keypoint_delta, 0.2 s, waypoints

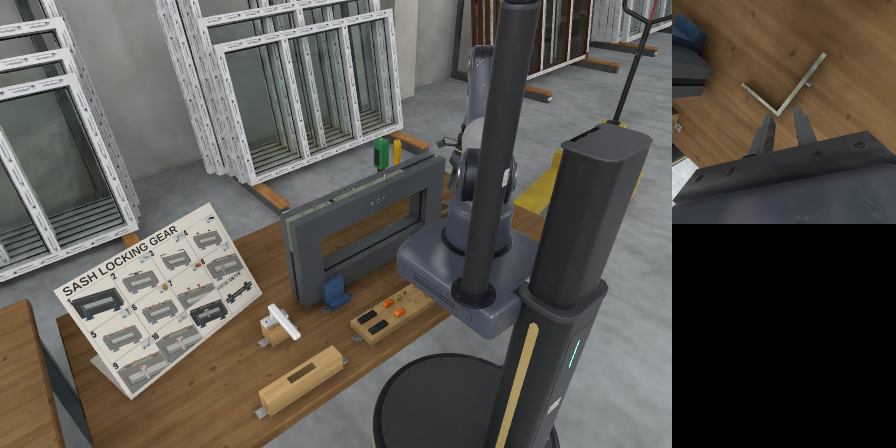R 363 812 1354, -28 94 -20, -1 20 98, 29. Base. Camera 1629, -3 57 82, 100 6 0

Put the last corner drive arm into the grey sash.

R511507497493495495480493494 B500500500
